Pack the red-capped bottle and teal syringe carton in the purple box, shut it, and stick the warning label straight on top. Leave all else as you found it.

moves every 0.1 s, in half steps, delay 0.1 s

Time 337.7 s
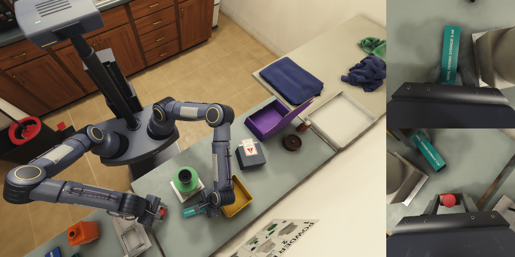C563 R460730252541591489473500404052e367641271 L505740260467594490469500595043e521654338

R500498503500500500497 L499498501499500499497
hold
R499498501500500500497 L499498501500500500497
hold
R499498501500500500497 L499498501500500500497
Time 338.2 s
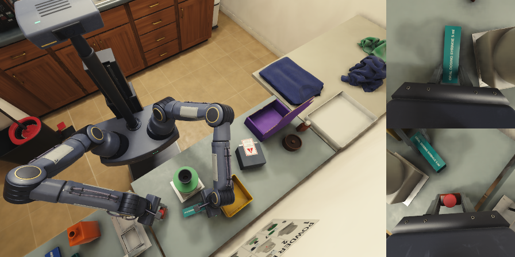C563 R460730252540591489473500404046e367641271 L505740260467594489469500595037e521654338

hold
hold
R499500501499500499496
R499500501499500499508
hold
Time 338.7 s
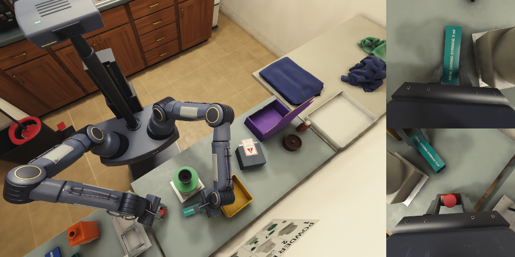C563 R460730252541591489473500404046e367641271 L505740260467594489469500595035e521654338

hold
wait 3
R499478501 L499476501
R499454501e487494506 L499452501
R499430501500502500500 L500428500
R497424500503508500500 L503416500
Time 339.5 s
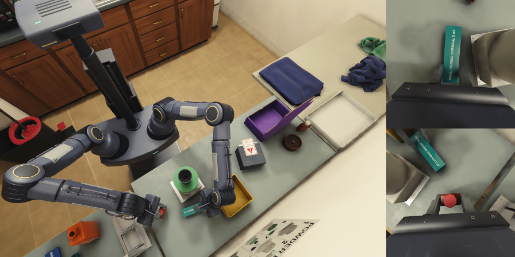C563 R460722252541591488473500404046e365639273 L505732260467594489469500595035e519650340

R497424500513526499500 L510396494503498497500
R497428500523548499500 L516380491507498496500
R495436497527562497500 L520372496510496494500
R493442498529568496500 L518370505513492494500
R490440498530570498500 L512364516509490495500
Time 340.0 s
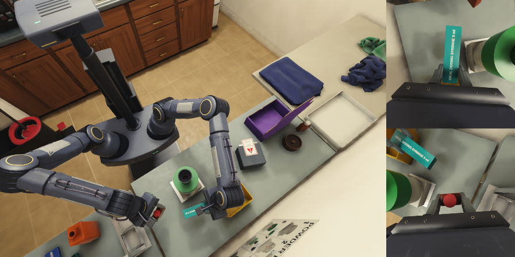C563 R459705251537592489436517425046e364633280 L509702258471596495466495594035e512643339

R490440498531568496500 L504368529503490497500
R490440495531570496500e502490514 L496372544496492501500
R490440495533570495500 L486378553493494504500
R490438495533568495500 L478390560490496506500
R489438494533566495500 L472408559490498506500
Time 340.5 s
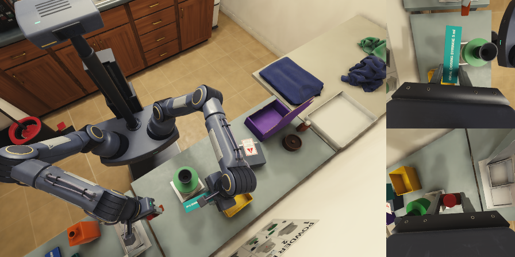C563 R457691250535593493409533476046e365629285 L508672268471595490460497591035e506633350

R488438492533566495500 L476434554493500504500
R489438494533566495500 L481460539
R489438494534568494500 L487480522
R489436494537568494500
R488434492539566492500
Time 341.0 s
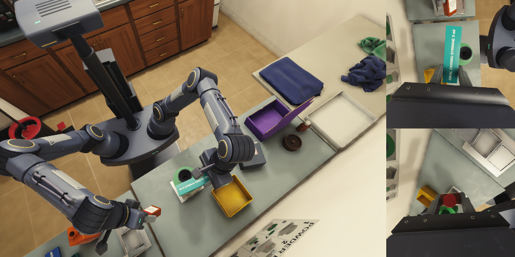C563 R454674248538592501419533548046e366627289 L504660278469594486459500591035e503629358

R488434492537562494500
R488434492537560497500
R489442494534552496500
R492456497527540497500
R492470497519528497500
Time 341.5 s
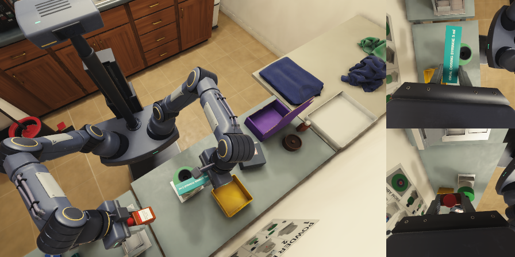C563 R452659246544589509454514588046e368627289 L504660277469594486460500591035e503629358

R494484500510514499500
hold
hold
hold
hold
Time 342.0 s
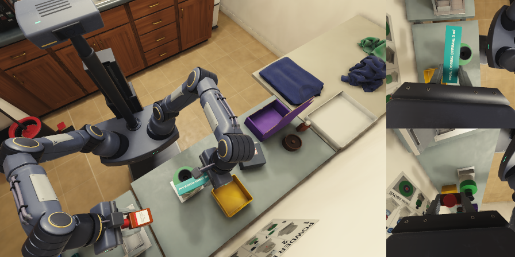C563 R452657246545589510459510591046e368627289 L504660277469594486460500591035e503629358

hold
B499503500
B497509501
B495516502
B494522504
B492529505
B490535505
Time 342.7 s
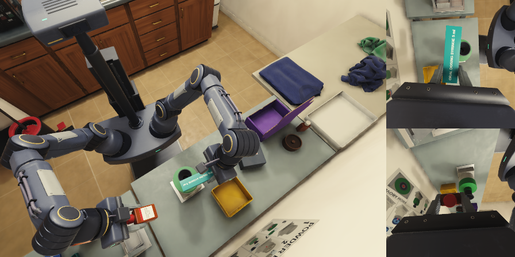C563 R459657252545589511458510590046e376627294 L511660284469594486459500591035e510629365

B488540505
R500498503 L500498503 B486546507
B485551508
B483556508
B483559508
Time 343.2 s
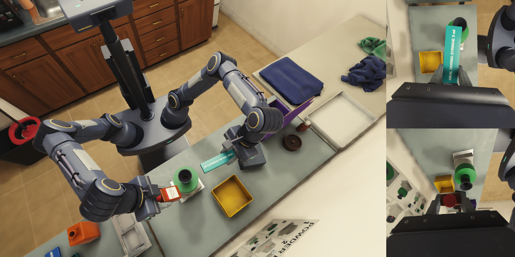C563 R479657268545589512457510589046e397627310 L530660301469594485457500590035e529629384

B481564509
B480566510
B479568510
B479572511
B479573511
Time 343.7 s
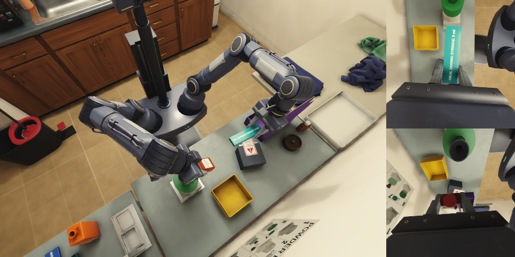C563 R509657293544589513454510588046e426627334 L559660329470594484454500589035e556629412

B478573511
B478573511
B478574511
B478572510
B478571510
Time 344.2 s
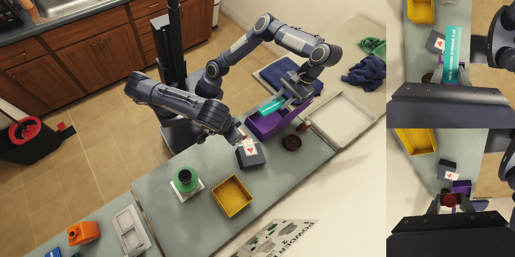C563 R542657323544589515450510586046e457627360 L591660361470594483450500587035e584629444

B479569510
B481566510
B481564510
B482559509
B484555508
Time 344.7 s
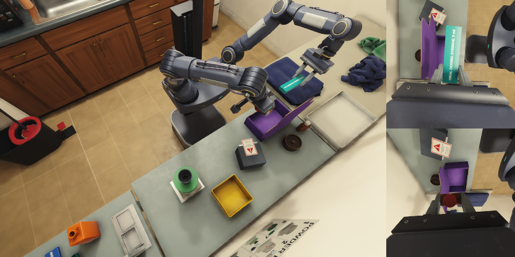C563 R571657352543589517447510584046e484627385 L618660391471594482447500585035e608629473

B486550507
B487545507
B488538506
B490533505
B492527504
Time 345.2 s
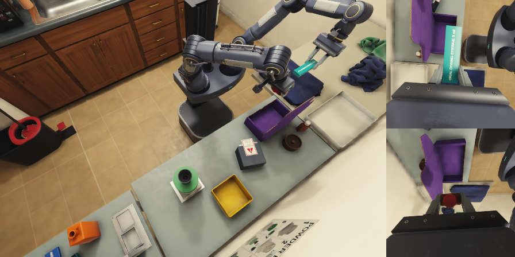C563 R590657372543589517445510583046e501627402 L636660412471594481445500584035e623629493

B494521503
B496514502
B498508501
hold
hold
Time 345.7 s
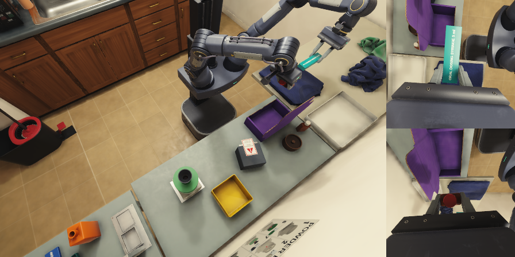C563 R596657379543589518444510582046e506627407 L642660420472594481444500583035e628629499

hold
hold
hold
R489514512
R483536520
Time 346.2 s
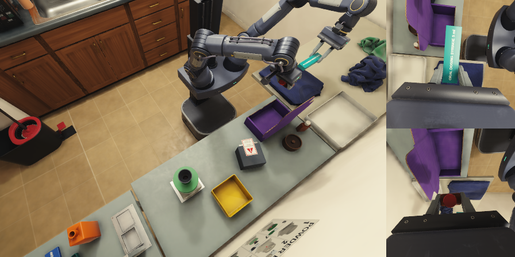C563 R596658380542589518444510582046e505627407 L642660419472594481444500583035e628629499

R482566522500502500500
R488592513499502501500
R499610493
R513614472
R524614457
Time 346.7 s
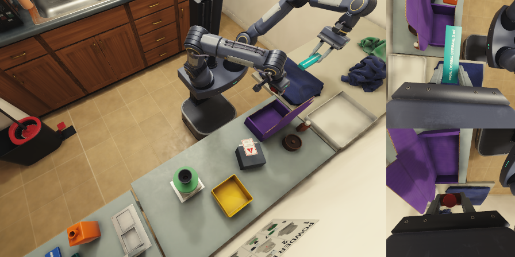C563 R595681380542589517445510583046e501627407 L642660419472594481444500583035e628629498

R530610452
R528610454
R524610460500500497500e531546448
R513602475e520542456
R503592492
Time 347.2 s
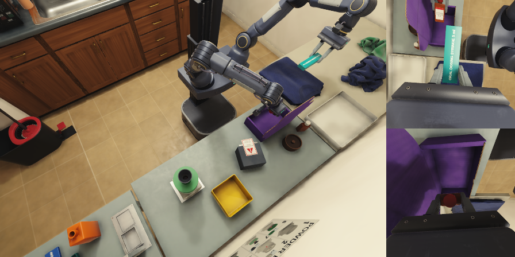C563 R601710369543589518445510583046e509637395 L642660419472594481444500583035e628629499

R499584501
R499580501
R499562501
R497546500
R492530497496502504500
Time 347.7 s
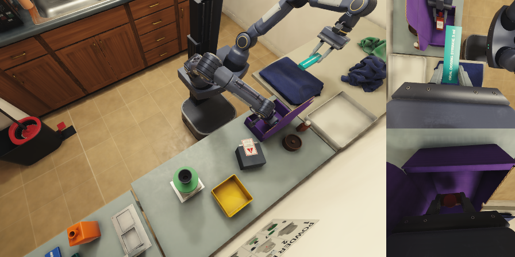C563 R601728369543589518445510583046e512643390 L642660419472594481444500583035e627629499

R486524494492502509500
R486516491492502512500
R485518489492502515500
R485520489489502515500
R488520492489500515500
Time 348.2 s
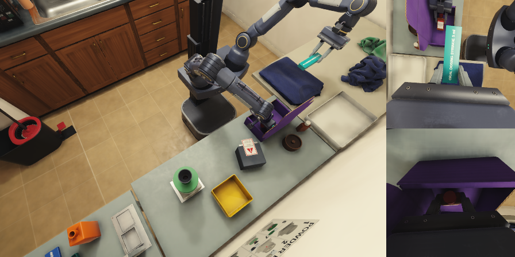C563 R598735366534594511445510583046e517642391 L642660419472594481444500583035e628629499

R488520492491500514500
R492520494492502512510
R495514497494502508509
R497504500
hold
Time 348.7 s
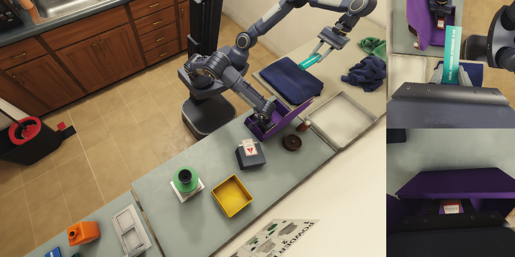C563 R597739365526597505445510583056e521642393 L642660419472594481444500583035e628629499

hold
hold
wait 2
R496478501 L485514489500502503500
R492454499 L470532476500506506500
R489428499 L452554457501510507500
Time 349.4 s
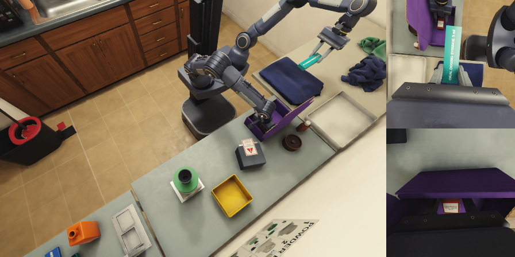C563 R596736365526597505445510583055e519640394 L640662418470594482445499584035e628629498

R486414499501500499500e468474515 L439570447499510508500
R482402500506500492500e454474511 L431584438499508508500
R476398500512500484497e441478509 L430590436500504506500
R464390502525498467500 L429596435501502504500
R455386497535496453500 L434600438
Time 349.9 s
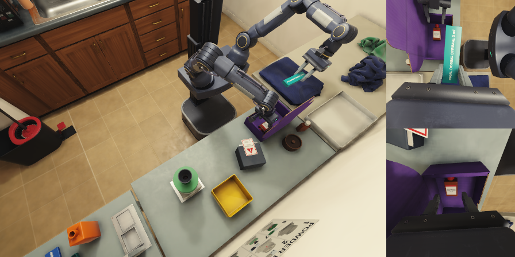C563 R592712365533594510446510583055e506634398 L625682403463592484451495587035e631633488

R447384480542496444497 L438604440500496497500
R453390462544496445500 L447608446499492493500
R469398442544496445497 L460612458496490490500
R490406426544496445500 L476614470497488487500
R513420421541496447497 L488608484
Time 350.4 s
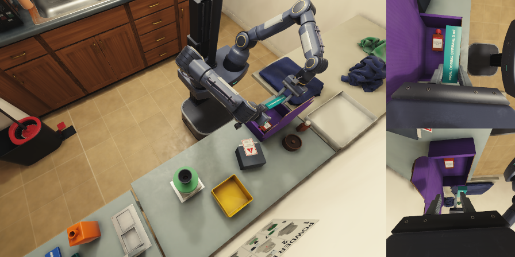C563 R582684356570559541447505585046e490642389 L611711389468593482447498585035e632639475

R533440428537494454500 L496598496
R544464456530496465497 L503588503
R541484483521498476500 L501578504
R526494499512500487497 L501562504
R510498502503500495500 L500542503499500499510
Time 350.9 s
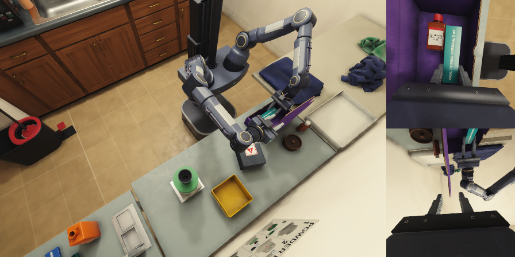C563 R590673343581521554445500583037e498659377 L610736388471594481445500583035e635646469

R501498501500500500497 L500520503
R500500503500500500500
R500500503500500500497
hold
hold
